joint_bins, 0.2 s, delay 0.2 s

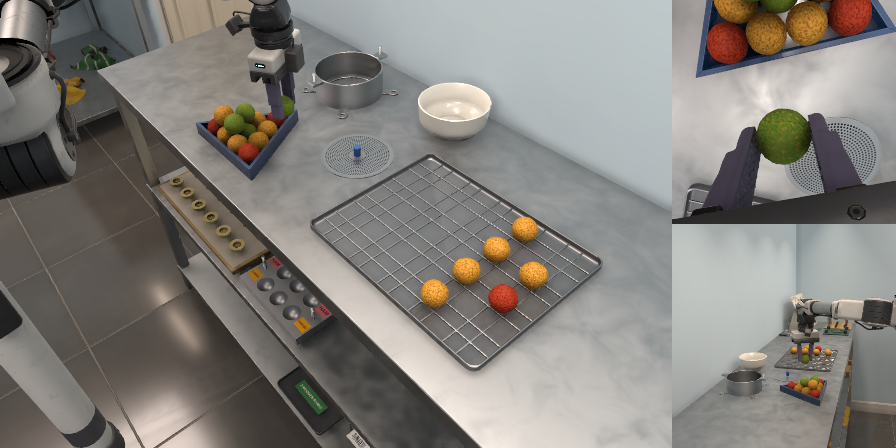R joints -63 103 88 118 78 86 14, 669 26 961, 1 0 -100, 93 37 1, 38. Torso joints 643. Base. Camera 116 -661 1495, 50 52 -69, 68 -73 -6

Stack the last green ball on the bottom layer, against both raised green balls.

118 125 131 128 131 127 139 80 128 128 128 128
